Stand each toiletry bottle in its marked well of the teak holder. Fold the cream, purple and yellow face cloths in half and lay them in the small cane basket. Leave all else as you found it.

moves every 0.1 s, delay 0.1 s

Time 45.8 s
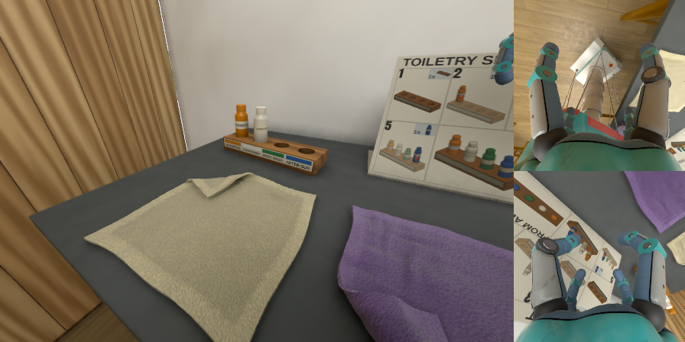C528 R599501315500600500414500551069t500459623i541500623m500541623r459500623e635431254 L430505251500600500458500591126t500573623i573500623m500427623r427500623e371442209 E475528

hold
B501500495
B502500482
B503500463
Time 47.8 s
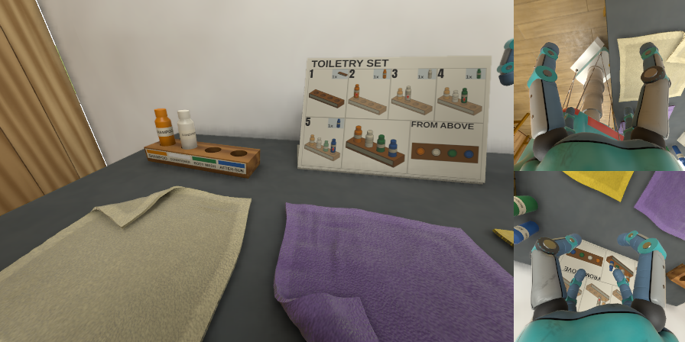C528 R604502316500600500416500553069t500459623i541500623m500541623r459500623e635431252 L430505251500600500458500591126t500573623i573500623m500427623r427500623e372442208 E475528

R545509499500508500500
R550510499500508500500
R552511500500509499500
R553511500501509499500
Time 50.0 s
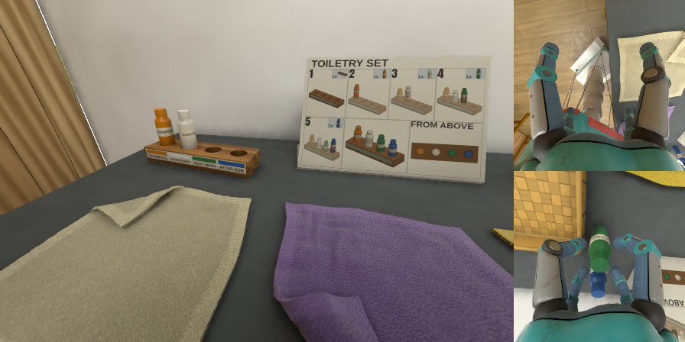C528 R652528313500600500434500575052t500468623i533500623m500533623r467500623e637435253 L430505251500600500458500591126t500573623i573500623m500427623r427500623e371442208 E475528

R500515500t500504500i495500500m500495500r505500500
R500507500t500504500i495500500m500495500r505500500
Rt500504500i495500500m500495500r505500500
Rt500504500i495500500m500495500r505500500
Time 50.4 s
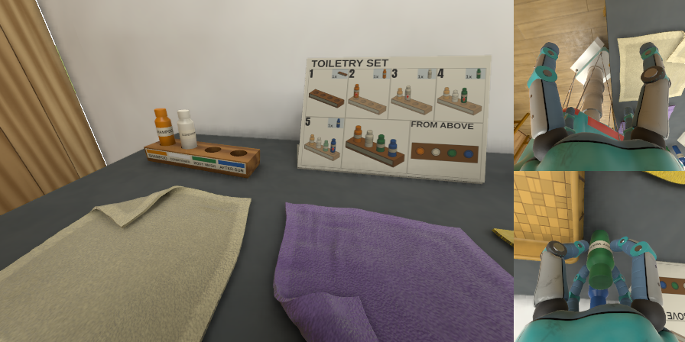C528 R652532313500600500434500575042t500472623i528500623m500528623r473500623e638436255 L430505251500600500458500591126t500573623i573500623m500427623r427500623e371442208 E475528

R500499499t500504500i495500500m500495500r505500500
Rt500504500i495500500m500495500r505500500
Rt500504500i495500500m500500499r501500500
Rt500501500i497500499m500496499r504500499
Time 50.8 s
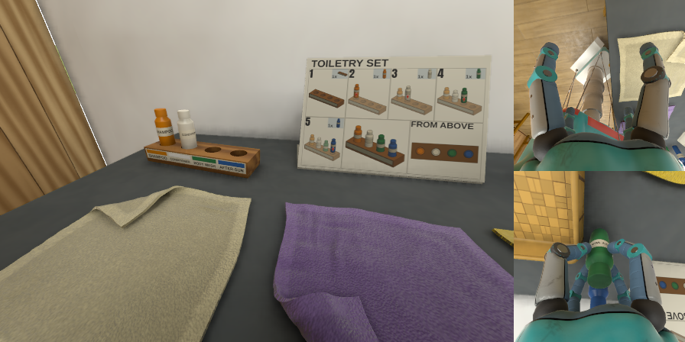C528 R652532313500600500434500575036t500476623i524500624m500526623r475500624e638436255 L430505251500600500458500591126t500573623i573500623m500427623r427500623e371442208 E475528

R500498500t500505498i491500496m500489496r510500496
R500493500t500507497i488500495m500485495r514500494
R499484500m500487495
R489480502500501500500t500507497
R472482507500502500500t500508497i488500495m500487495
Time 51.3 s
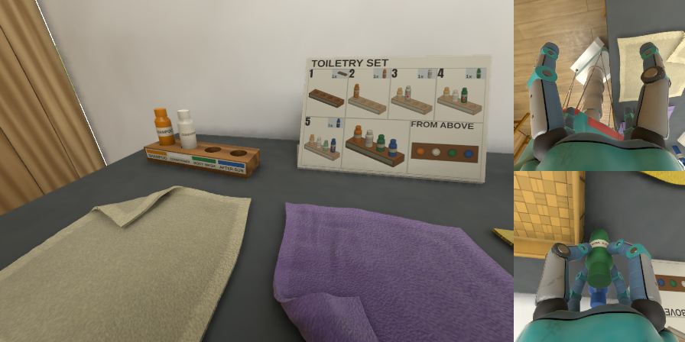C528 R652528313500600500434500575033t500477623i523500623m500524623r477500623e637435253 L430505251500600500458500591126t500573623i573500623m500427623r427500623e371442208 E475528

R458487511500502500500t500509496i487500494m500486494r514500494
R451492512500502500500i485500493m500484493r516500493
R449495512500502500500t500510495i484500493m500483493r517500493
R449496512500502500500
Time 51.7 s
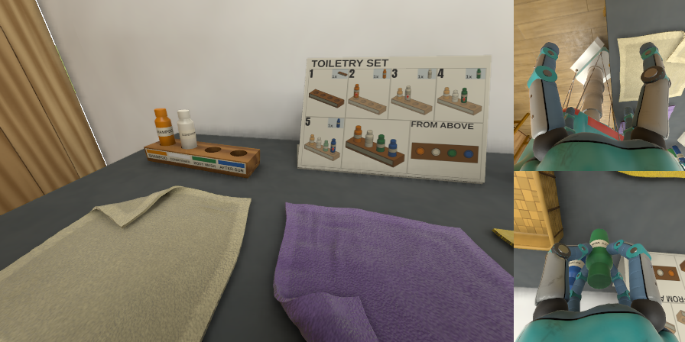C528 R633523318500600500437500577032t500477623i522500622m500523623r477500623e636433256 L430505251500600500458500591126t500573623i573500623m500427623r427500623e371442208 E475528

R450497512500502501500t500510496
R450497513500502501500
R449496513500502501500
R449496512500503501500
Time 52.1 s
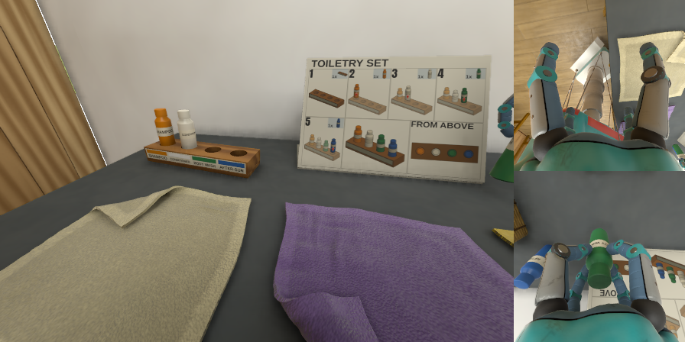C528 R611522324500600500439500579032t500478622i522500622m500523623r477500623e636436265 L430505251500600500458500591126t500573623i573500623m500427623r427500623e371442208 E475528

R450496512500503500500
R450496512499502500500
R450496512500502501500
R450497512500503501500
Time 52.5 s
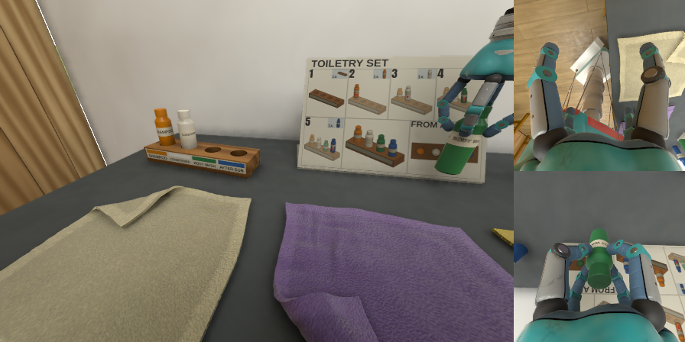C528 R592521328501600500441501581032t500478622i522500622m500523623r477500623e636443276 L430505251500600500458500591126t500573623i573500623m500427623r427500623e371442208 E475528

R450497512
R449496513500502501500e479526545
R450496512500503501500e475522542
R450495512
